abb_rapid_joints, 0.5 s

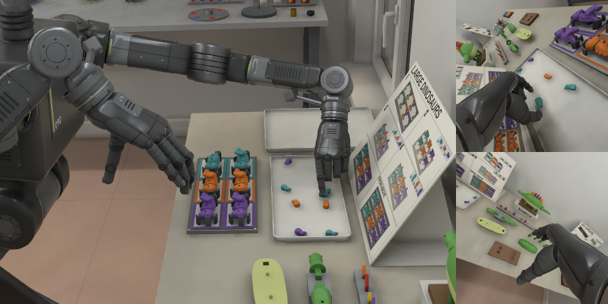R joints 93 89 -47 120 -88 94 -149, 357 -398 333, 0 0 -100, 100 0 0, 96, tips 15 -12 123, 21 106 124, 4 106 125, -13 107 122, -28 104 102. L joints 79 13 -67 29 103 -82 -85, 618 121 39, 0 0 -100, 10 100 0, 32, tips 15 -15 125, 15 -79 126, 6 -43 74, -9 -40 66, -22 -39 60. Torso joints 259. Base. Camera 599 -1266 827, -12 88 -46, 99 12 -4
T_ROB_R: MoveAbsJ [92.9,89.0,-47.4,120.2,-88.1,94.2,-148.9], vmax, fine, tool0;
T_ROB_R: g_MoveTo 96.0;
T_ROB_R: Set_thumb [15.0,-12.0,123.1];
T_ROB_R: Set_index [21.1,105.6,124.2];
T_ROB_R: Set_middle [4.0,106.3,125.3];
T_ROB_R: Set_ring [-12.5,106.7,121.6];
T_ROB_R: Set_little [-28.1,104.4,102.2];
T_ROB_L: MoveAbsJ [79.1,13.0,-66.8,29.1,102.9,-82.2,-85.4], vmax, fine, tool0;
T_ROB_L: g_MoveTo 31.6;
T_ROB_L: Set_thumb [14.7,-14.7,124.6];
T_ROB_L: Set_index [14.6,-79.2,125.7];
T_ROB_L: Set_middle [6.0,-43.5,74.3];
T_ROB_L: Set_ring [-9.5,-40.1,66.0];
T_ROB_L: Set_little [-21.5,-39.3,59.5];
Set_torso [258.9];
Set_base [0.0,0.0,0.0];

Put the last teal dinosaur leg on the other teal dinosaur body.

T_ROB_L: MoveAbsJ [78.0,11.2,-66.4,25.0,102.5,-81.4,-88.6], vmax, fine, tool0;
T_ROB_L: g_MoveTo 16.3;
T_ROB_L: Set_thumb [14.8,-24.7,124.7];
T_ROB_L: Set_index [14.8,-66.6,125.8];
T_ROB_L: Set_middle [5.9,-43.7,73.9];
T_ROB_L: Set_ring [-9.5,-40.1,65.6];
T_ROB_L: Set_little [-21.4,-39.3,59.6];
